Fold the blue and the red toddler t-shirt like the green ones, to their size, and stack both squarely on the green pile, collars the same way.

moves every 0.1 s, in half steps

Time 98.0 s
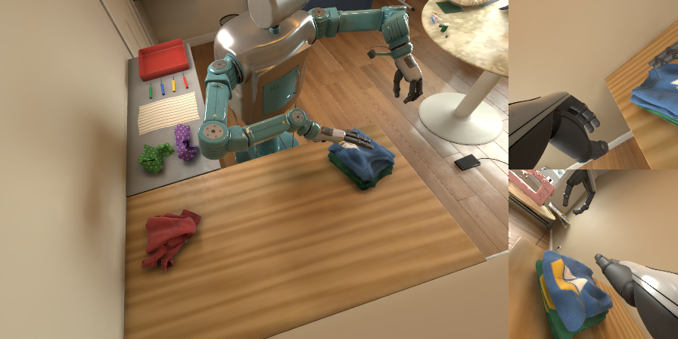C556 R558688386539591488588459474030t555603575i527644597m505653602e451641370 L614662422507599485456517588026t515474625i521432625m504432625e625642516

R502510507502466500500e487484501
R504512507500466500500e496480501
R506510510500466500500
R505512512501464502500
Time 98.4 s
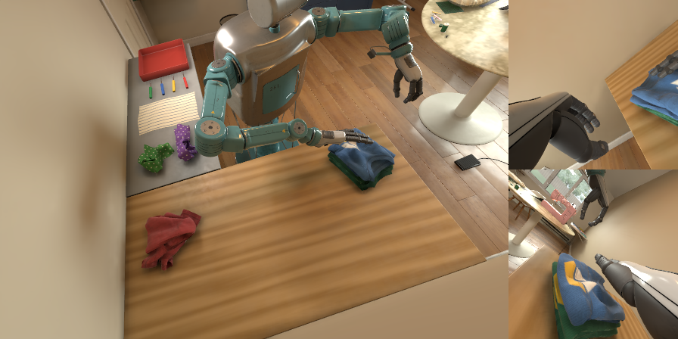C556 R559691388540591498591460497030t555603575i527644597m505653602e450636370 L614662422507599485456517588026t515474625i521432625m504432625e625641516

R505512512501464502500
R507514512502466500500
R508516516500466500500
R508518516500466502500
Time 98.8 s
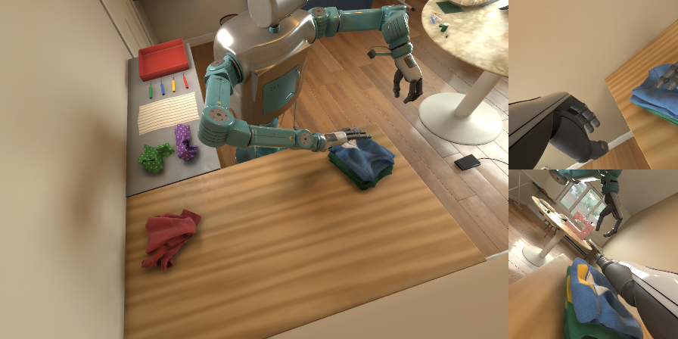C556 R560694391539592509589460521030t555603575i527644597m505653602e458626371 L614662422507599485456517588026t515474625i521432625m504432625e625641516

R509522515500466502500
R506526510500470502500
R503530505500474502500
R501536502502484500500
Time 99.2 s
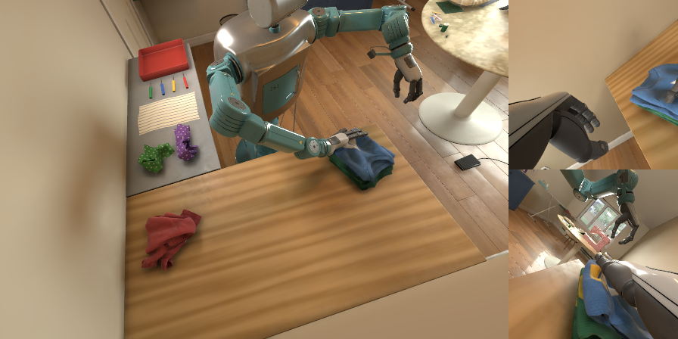C556 R561699394535592516583461540030t555603575i527644597m505653602e469621374 L614662422507599485456517588026t515474625i521432625m504432625e625641516

R501542502
R500538502
R500526500
R500514500
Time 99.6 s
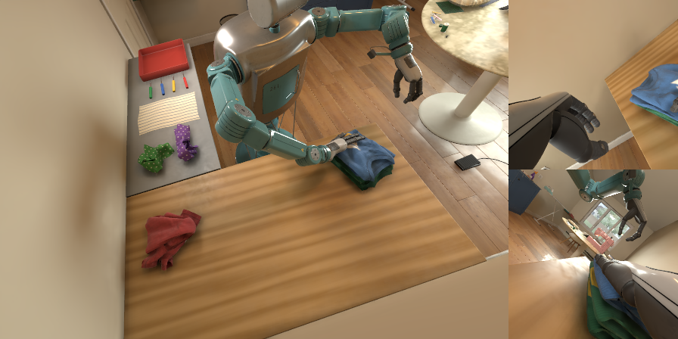C556 R562706394535592518582461542031t555603575i527644596m505654601e471627373 L614662422507599485456517588026t515474625i521432625m504432625e625641516

hold
Rm500498502
Ri500498502
Rm499497503
Ri500497503
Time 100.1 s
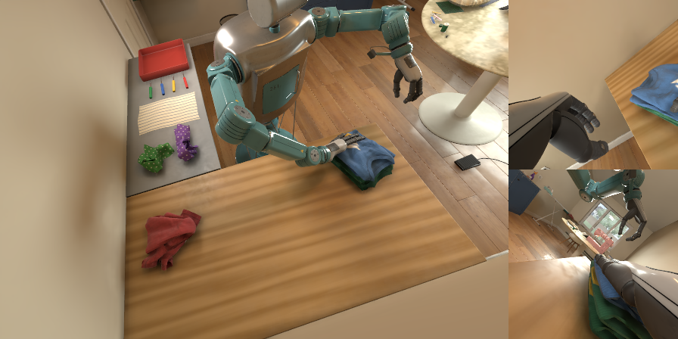C556 R562706394535592519581460542031t555603575i527644596m504655600e471628373 L614662422507599485456517588026t515474625i521432625m504432625e625641516

Rm500497504
Rm500497504
hold
Rm500496504
Ri500497503
R498500500
R498488500
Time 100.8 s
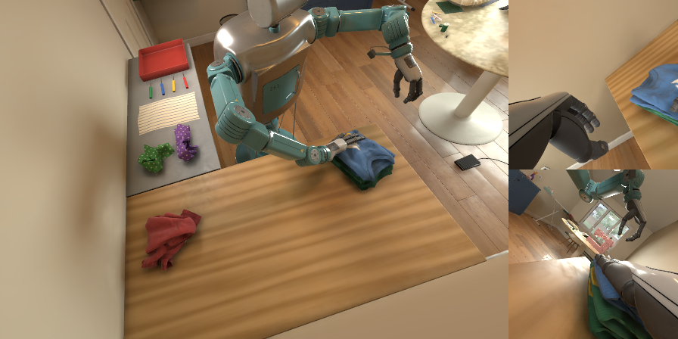C556 R562706394535592519581460542030t555603575i527643597m504653602e471628373 L614662422507599485456517588026t515474625i521432625m504432625e625641516

R498472500m500497504
R500458500497502503500i500499502
R500452500497506503500i500501500m500501500
R498454500499514506500i500502498m500502498
